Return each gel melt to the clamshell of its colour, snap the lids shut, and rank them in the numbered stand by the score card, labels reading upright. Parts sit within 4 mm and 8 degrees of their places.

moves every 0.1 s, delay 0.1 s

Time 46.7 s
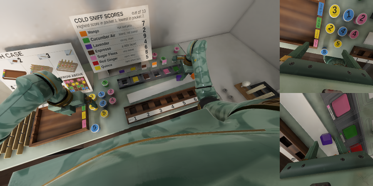C562 R569630355500600500497500600054e578597287 L431606285501600500595499530110e379571238

R500507499
R501503499
hold
hold
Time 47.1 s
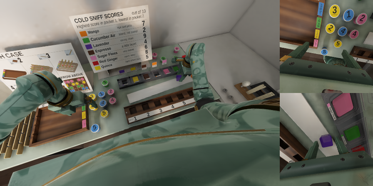C562 R569632355500600500497500600054e576598286 L431606285501600500595499530110e379571238

R500500500500500500479
hold
hold
hold
R500498499
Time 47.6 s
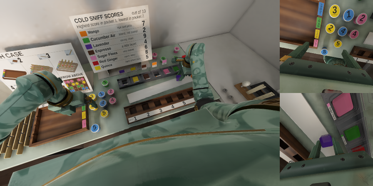C562 R569632355500600500498500600037e576598286 L431606285501600500595499530110e379571238

R500493499
R498485500
R491475500500499500500
R480471498
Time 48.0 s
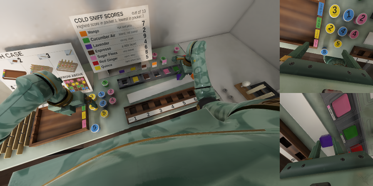C562 R568626355500600500497500600037e580596288 L431606285501600500595499530110e379571238

R464480496500497501500
R452492494499496501500
R446498494499495500500
R445499494500495500500
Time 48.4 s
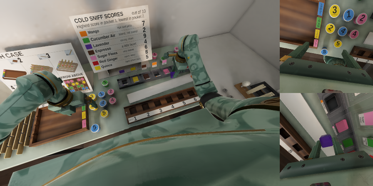C562 R552621353501600500493500600037e580594292 L431606285501600500595499530110e379571238

R445499494501495501500
R445499494500496501500
R446500494500496501500
R446499495500495501500e468498509
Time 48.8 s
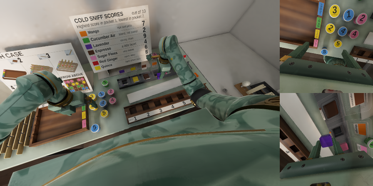C562 R529621350501600500486500599037e571593297 L431606285501600500595499530110e379571238

R446499494500495501500e467496509
R446499494501495500500e463496507
R446500494501495501500e458497502
R446499495500496501500
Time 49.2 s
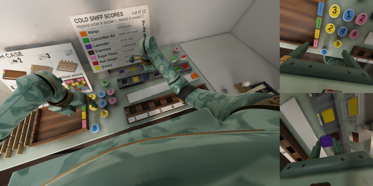C562 R503621347500600500477500597037e551592300 L431606285501600500595499530110e379571238

R446499494500496501500
R447499494501495500500
R451499494501495500500
R458499495501496501500
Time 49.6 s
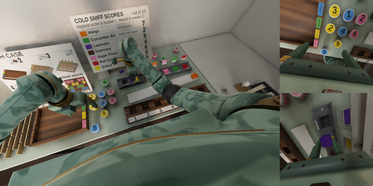C562 R480621345500600500471500596037e531588298 L431606285501600500595499530110e379571238

R471499496
R484500498500499501500
R492500499500499500500e495497501
hold
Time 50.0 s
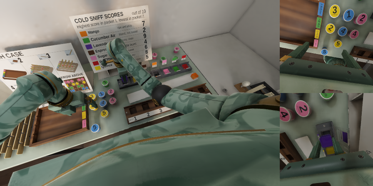C562 R471620344500600500469500595037e523585297 L431606285501600500595499530110e379571238

R499500500
hold
hold
hold
R500506500
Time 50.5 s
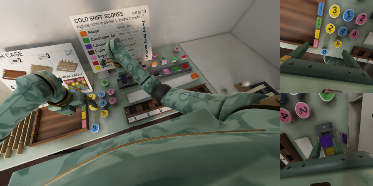C562 R471620344500600500469500595037e523585297 L431606285501600500595499530110e379571238

R500513500
R500516499
R500515500
R500510500
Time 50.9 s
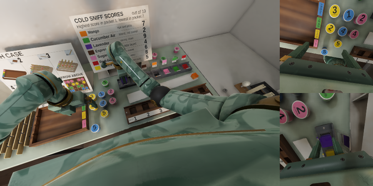C562 R471625344500600500469500595037e522586294 L431606285501600500595499530110e379571238

R500504500500500500510
R500500499500500500507
hold
R501499500
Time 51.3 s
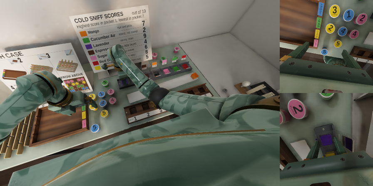C562 R471628344500600500469500595044e521586293 L431606285501600500595499530110e379571238

hold
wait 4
R500499499
hold
hold
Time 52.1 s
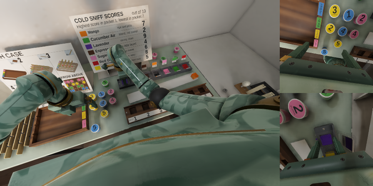C562 R471628344500600500469500595044e521586293 L431606285501600500595499530110e379571238

hold
R503492500
R508486501500502500510
R525489503500508500500
R543495505500514500500e536514506
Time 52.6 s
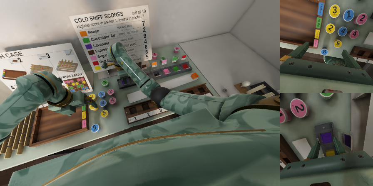C562 R472625344500600500470500595049e523586294 L431606285501600500595499530110e379571238

R553499506500518500500e544516505
R557500506500519500500e545513503
R558500506499519500500e545511501
R559500506499520500500e543508500
